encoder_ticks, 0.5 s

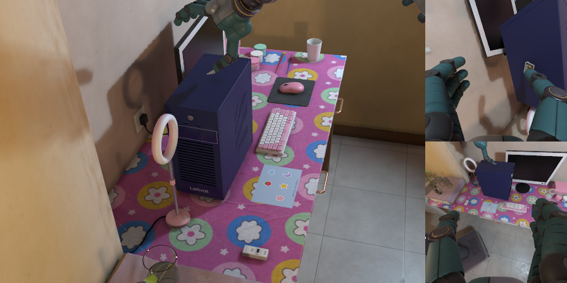R joints 27 16 -1 124 55 48 -41, 599 -203 1374, 37 73 -57, 86 -50 -8, 202, tips 0 -119 232, 37 116 235, 0 116 235, -37 116 235. L joints -10 43 -24 101 50 -17 -44, 922 377 1277, 69 27 -68, -64 -22 -74, 160, tips 0 96 232, 37 -93 234, 0 -93 234, -37 -93 234. Torso joints 382. Camera -459 996 2009, 73 -33 -61, -46 -89 -7
2356,2230,2041,3460,2678,2597,1577,202,0,-119,232,37,116,235,0,116,235,-37,116,235,1936,2534,1780,3194,2613,1854,1552,160,0,96,232,37,-93,234,0,-93,234,-37,-93,234,382

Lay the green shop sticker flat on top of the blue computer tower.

2357,2230,2041,3460,2676,2598,1577,202,0,-119,232,37,116,235,0,116,235,-37,116,235,1967,2549,1806,3176,2577,1842,1577,160,0,96,232,37,-93,234,0,-93,234,-37,-94,234,382
